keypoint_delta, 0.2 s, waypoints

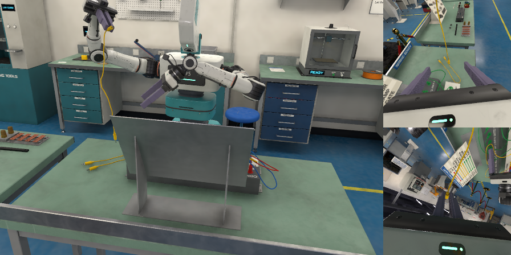R -316 120 1248, 42 41 -81, 76 33 56, 13. L -196 430 1298, -76 64 -9, -12 -1 99, 109. Base. Camera 725, 1 39 92, 100 -3 0

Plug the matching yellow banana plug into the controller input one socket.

R500500500509504507491496493 L500501500499499500500500500 B500500500
